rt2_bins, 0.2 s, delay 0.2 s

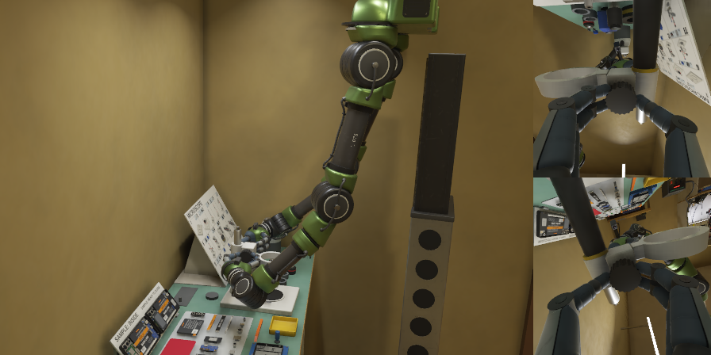R 459 47 950, -16 99 0, -97 -16 16, 32, tips 0 -22 143, 12 27 146, -12 26 146. L 445 137 950, 13 -99 0, 98 13 14, 31, tips 0 25 144, 12 -24 146, -12 -23 146. Base. Camera -105 1579 1591, 31 -92 -23, -95 -32 3

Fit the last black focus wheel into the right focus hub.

0 128 129 128 128 128 128 191 128 113 133 128 142 131 128 141 131 128 127 128 128 128 128 192 128 144 133 128 115 131 128 115 131 128 128 128
